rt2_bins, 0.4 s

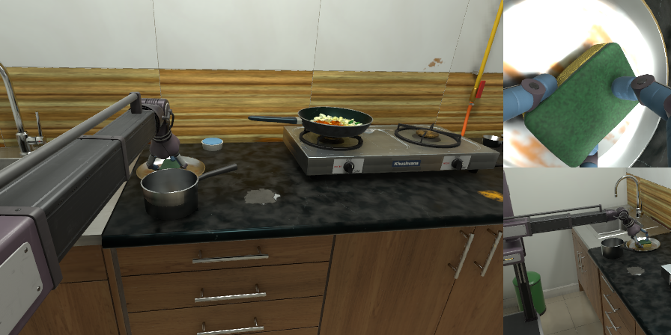R 180 970 31, 7 50 -86, 91 31 25, 54, tips 0 -37 147, 28 16 146, -31 20 147. Camera 298 -4 462, 14 90 -41, 99 -14 3

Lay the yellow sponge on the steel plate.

0 128 128 128 128 128 128 163 128 126 128 129 129 128 127 128 129
